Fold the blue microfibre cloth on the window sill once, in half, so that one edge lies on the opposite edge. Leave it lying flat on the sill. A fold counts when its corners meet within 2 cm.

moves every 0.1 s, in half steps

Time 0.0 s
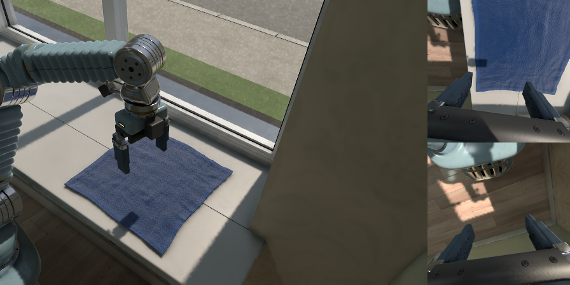C540 R416628288500600500564500577094e340589277 L475621372500600500564500577094e401590387

R497498500 L497496500500500500486
L501496493500492500500
L506498482500478500500
R498496499 L515500468500460500500
L521504460500444500500
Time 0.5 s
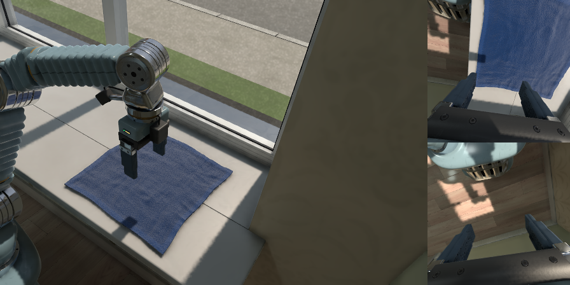C540 R416628288500600500564500577094e340589277 L477621368500600500548500588080e404591386

L524510453500436500500
L529518444501432498500
L529526441501432498500
L529532441498432499500
L528538445498430499500
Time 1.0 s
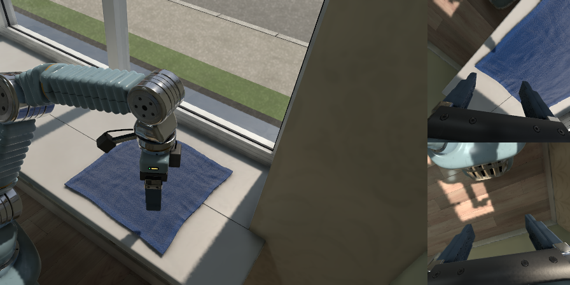C540 R416628288500600500564500577094e340589277 L485628354500600500489500599080e412593380

L525542449498430499500
L521546453500432500500
L519548459500432500500
L517546465500430500500
L514540473500430497500
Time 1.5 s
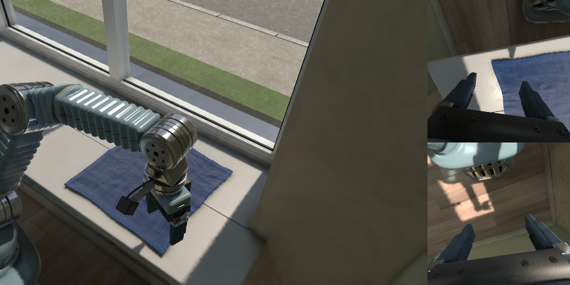C540 R416628288500600500564500577094e340589277 L491641343499600500433499575080e419595375

L508530481500440497500
L504522488498454499500
L502512494500472500500
L500504497500488500500
hold
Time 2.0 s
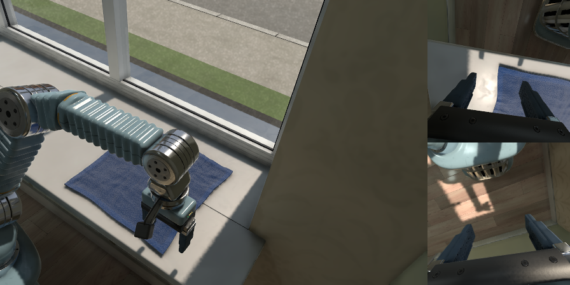C540 R416628288500600500564500577094e340589277 L492645341500600500415500552080e420596374

hold
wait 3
L496492499
hold
hold
hold
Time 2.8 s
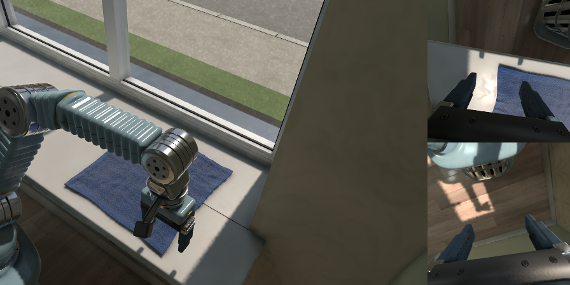C540 R416628288500600500564500577094e340589277 L492645341500600500415500552080e420595374

L499510502500496500460
L499526502500494500460
L500542500500490500460
L500548500500488500500
L500546500500488500500
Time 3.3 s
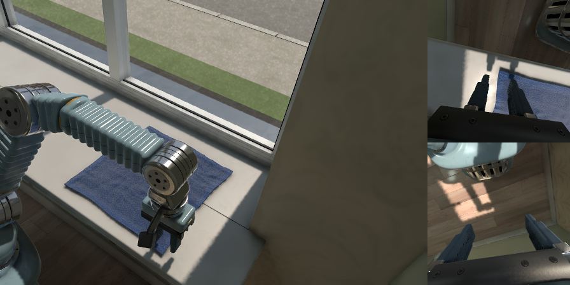C540 R416628288500600500564500577094e340589277 L492653341500600500412500547032e420596375

L498536499500490500500
L497524500
L497514500
hold
hold
hold
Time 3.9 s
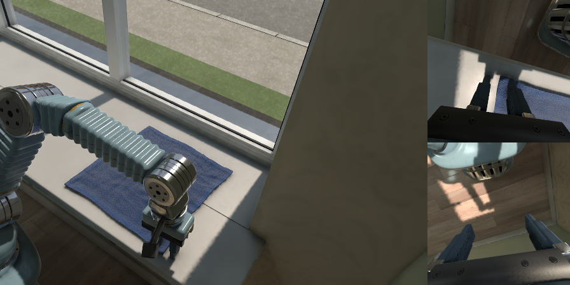C540 R416628288500600500564500577094e340589277 L492659341499600500410499543032e420596375

L495500503498500499496
L489500504498500499486
L488498506
L486498504501500498478
L488500506
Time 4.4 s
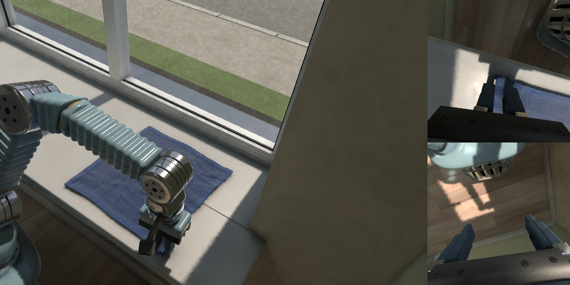C540 R416628288500600500564500577094e340589277 L490659342500600500410500543013e418595376

L489500504500500500500
hold
hold
L497500500500500500495
L497500500500500500495
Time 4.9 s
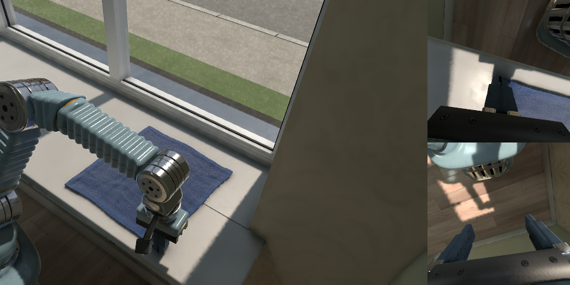C540 R416628288500600500564500577094e340589277 L489659342500600500409500542003e417594377

hold
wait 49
L498486503
L496470505
L494450508
L493436509500502500500
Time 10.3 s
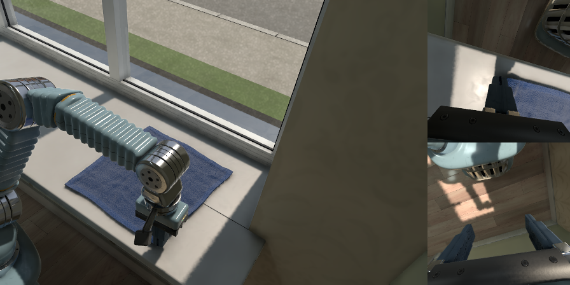C540 R416628288500600500564500577094e340589277 L489652343500600500409500543003e416594377

L490418515500504500500
L488408521500504500500
L479404530500504500500
L472410536500504500500
L457424545501504498500
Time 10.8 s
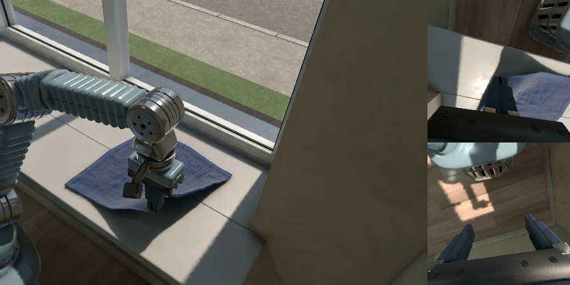C540 R416628288500600500564500577094e340589277 L484630351500600499411501546003e413593379

L441446553502504501500
L426470559502504501500
L417492560502504501500
L411508558500504500500
L410514554500504500500
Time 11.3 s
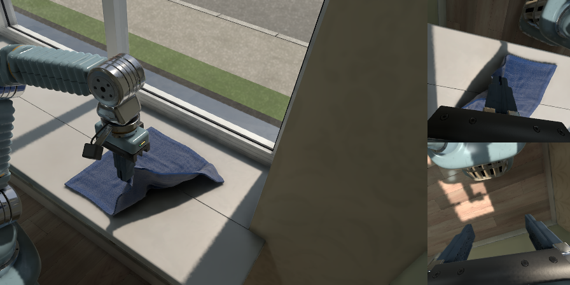C540 R416628288500600500564500577094e340589277 L464627365500600500413501549003e394590390

L410520549500504500500
L417524544502504501500
L426524536500504503500
L437522529
L452518519500504500500
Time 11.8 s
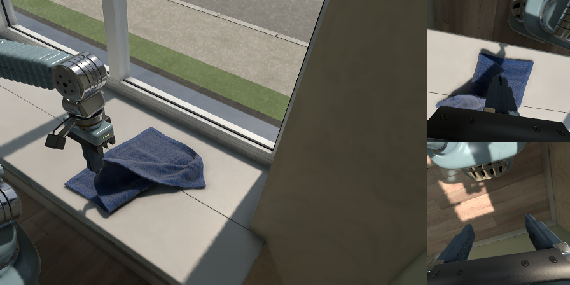C540 R416628288500600500564500577094e340589277 L446633375500600500414500552003e374592401

L465512513
L481504505
hold
hold
hold
hold
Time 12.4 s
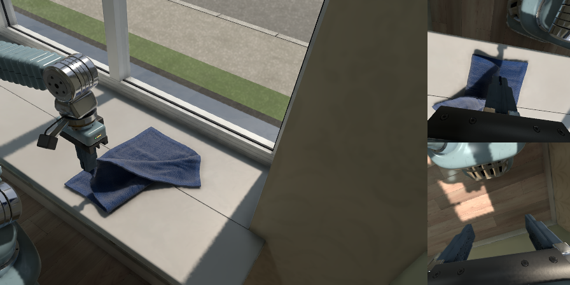C540 R416628288500600500564500577094e340590277 L443635376500600500415500553003e369593403

L492512501
L484528500
L473542505
L465548508
L455554513
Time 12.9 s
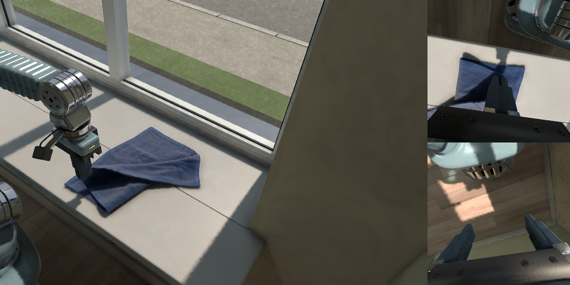C540 R416628288500600500564500577094e340590277 L437645377500600500415500553003e364595404

L449552516
L454546517
L465536516
L476524511
L482514506500500500529
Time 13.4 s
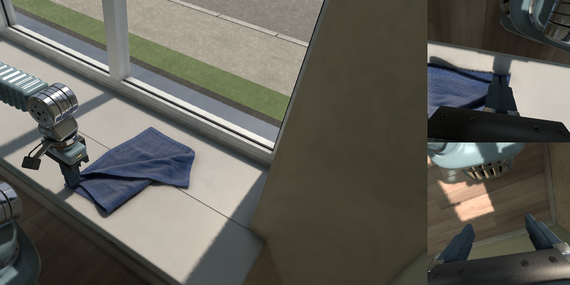C540 R416628288500600500564500577094e340590277 L428656381500600500415500553003e353599408

L490506503
hold
hold
L498494499
hold
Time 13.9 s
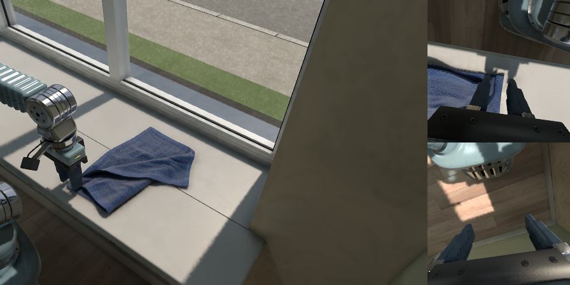C540 R416628288500600500564500577094e340589277 L427656381500600500415500553032e352600408

hold
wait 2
L500484500
L502468501500500500540
L512452501500504500540
L524440501500510500540
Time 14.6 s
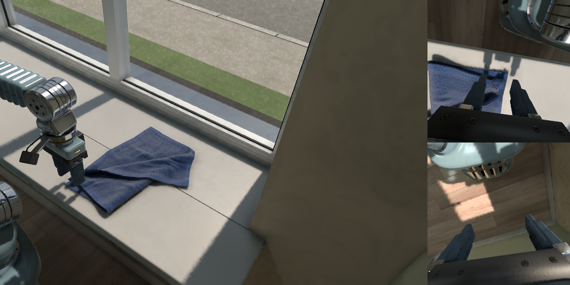C540 R416628288500600500564500577094e340589277 L429651381500600500415500553052e353599407

L550436504500520500528
L573436507500530500500
L593450507500536500500
L605464509501540498500
L612478509501540498500
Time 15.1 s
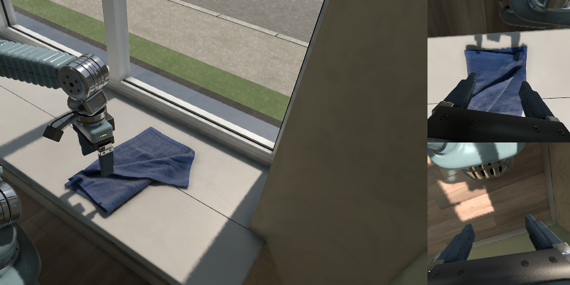C540 R416628288500600500564500577094e340589277 L448637383500600499432500573080e373594404

L615490509501540498500
L617500510501540498500
L617508510501540498500
L611516511501538498500
L604522510501538498500
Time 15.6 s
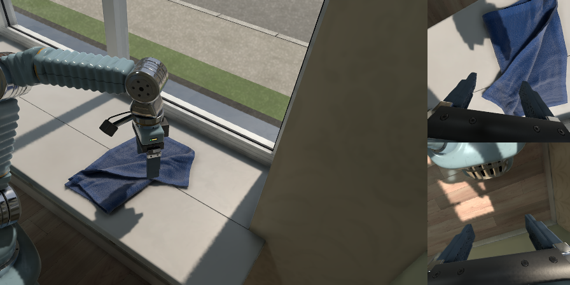C540 R416628288500600500564500577094e340589277 L478638385499600500461500592080e399591392

L588526508501538498500
L573528507500538497500
L551524507500532497500
L533518506500524497500
L516508502501512498500
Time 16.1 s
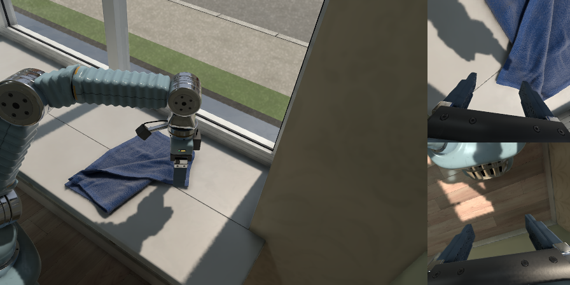C540 R416628288500600500564500577094e340589277 L494645387499600499489500599080e415594382

L504502501501504498500
hold
hold
L503508500500504500460
L506522502500506500460
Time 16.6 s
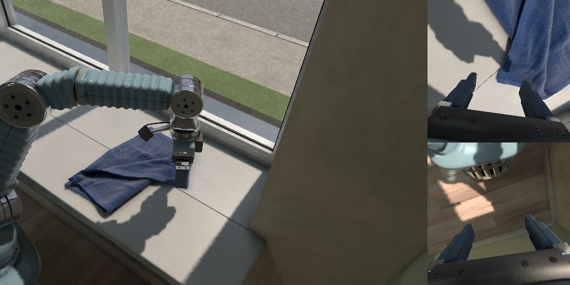C540 R416628288500600500564500577094e340589277 L496646387500600500492500600079e416595382

L509538502500510500460
L509544502500514500468
L507542501500514500500
L502534501501512498500
L500522500
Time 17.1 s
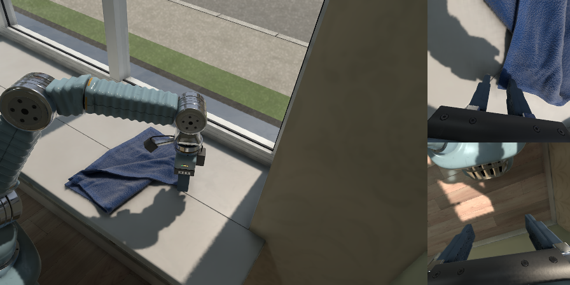C540 R416628288500600500564500577094e340589277 L498657387500600500503500600032e418596382

L499512502500502500496
L499504504
L498500509500500500490
L497498513
L499498512498500499491
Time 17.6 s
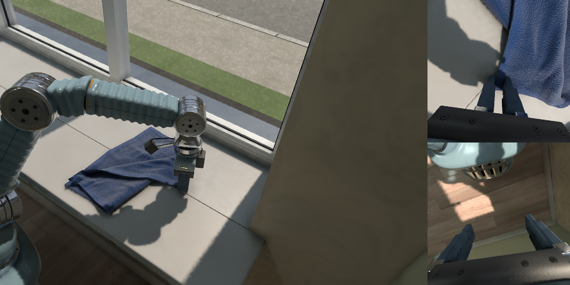C540 R416628288500600500564500577094e340589277 L498659389500600500504500600018e418596382

L499498512
L498498509500500500500
hold
hold
L497498500500500500495
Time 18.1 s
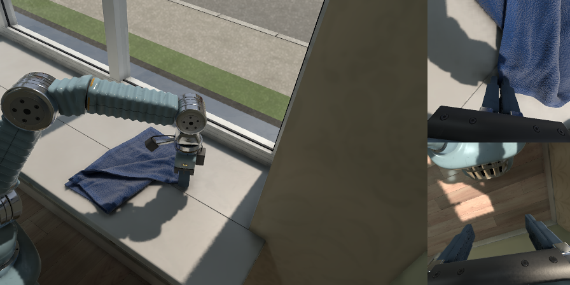C540 R416628288500600500564500577094e340589277 L498659391500600500504500600009e418596382

hold
hold
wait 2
L497500500500500500490
hold
hold
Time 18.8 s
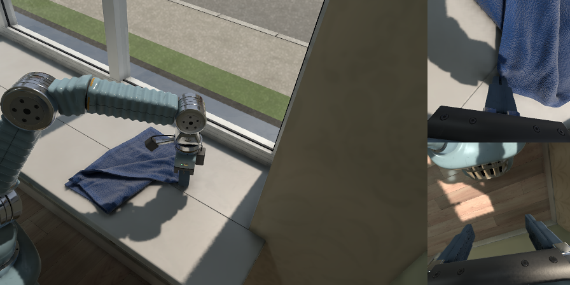C540 R416628288500600500564500577094e340589277 L498659391500600500504500600003e418596382

L496486502
L495470506500498500500
L490450513500490500500
L485436519500478500500
L477424533500468500500
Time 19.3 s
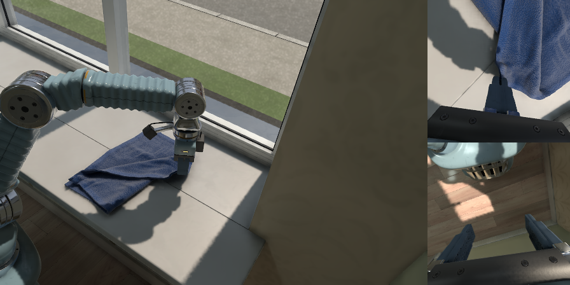C540 R416628288500600500564500577094e340589277 L496649394500600500494500600003e417596383

L470418545500462500500
L463422557500460500500
L458428566500458500500
L453442575500458500500
L450456580502460501500
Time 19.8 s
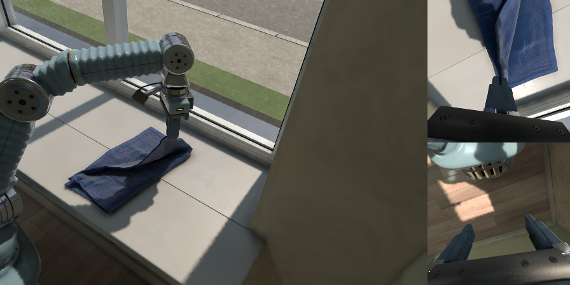C540 R416628288500600500564500577094e340589277 L486632410500600499459501591003e413594387

L446472585502460501500
L446486585500460500500
L451500576500458500500
L459506562500460500500
L469510547502466501500
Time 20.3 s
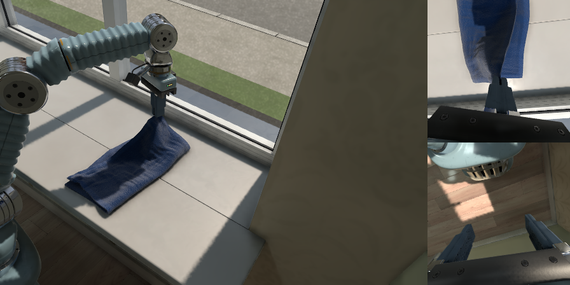C540 R416628288500600500564500577094e340589276 L474631429500600499430501571003e408594391

L477508533503476500500
L488504519
L495500503500496500500
L498498499
L498496499
hold
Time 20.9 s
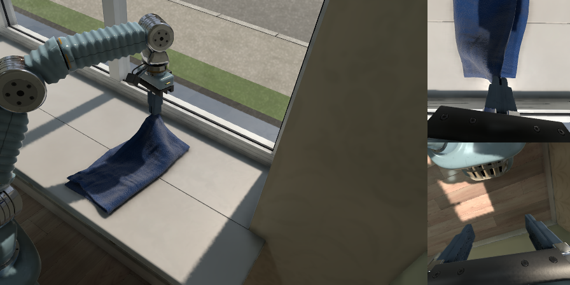C540 R416628288500600500564500577094e340589276 L472632432500600500424500565003e406593392

hold
L490508510500496500500
L481520521500494500500
L477536530500490500500
L476548534501488498500
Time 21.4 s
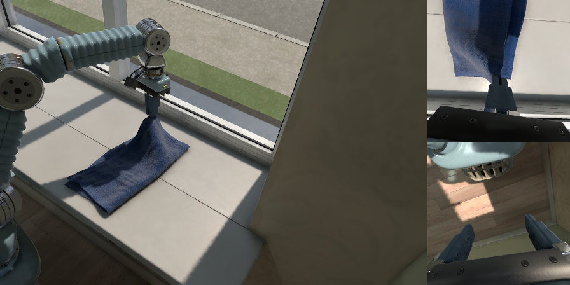C540 R416628288500600500564500577094e340589276 L469638437499600500421500562003e404593393

L477562533501486498500
L478568531500486500500
L483562522500486500500
L488550516500490500500
L491534508501494498500
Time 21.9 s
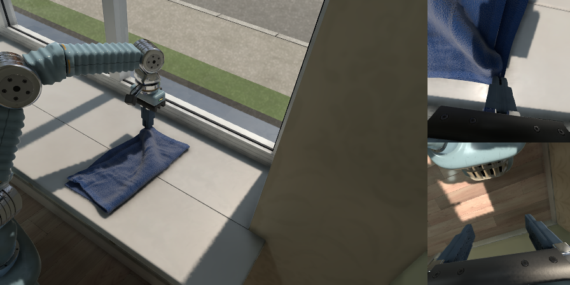C540 R416628288500600500564500577094e340589276 L465654443499600500415500553003e402593394

L495522503501498498530
L496508502
L499498502500500500500
hold
hold
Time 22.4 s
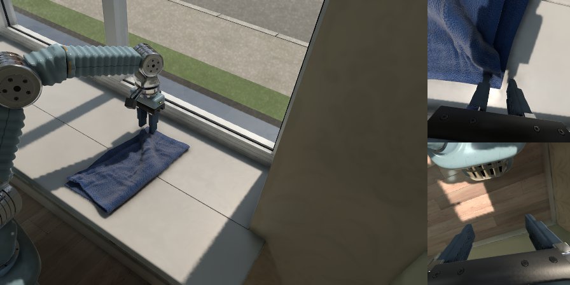C540 R416628288500600500564500577094e340589276 L465656443500600500415500553033e402593394

hold
L498482499
L498468496
L499450494
L500438490500500500540
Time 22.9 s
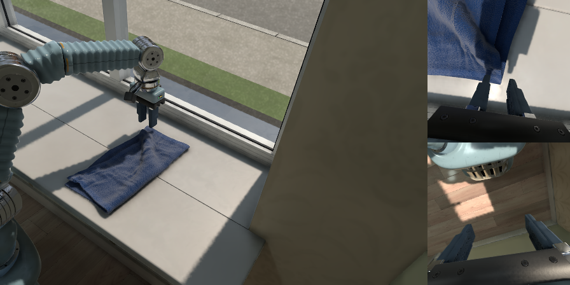C540 R416628288500600500564500577094e340589276 L465649443500600500415500553033e401592394

L503422477500500500540
L507416462500500500540
L512422446500500500540
L515432433500500500529
L514450427
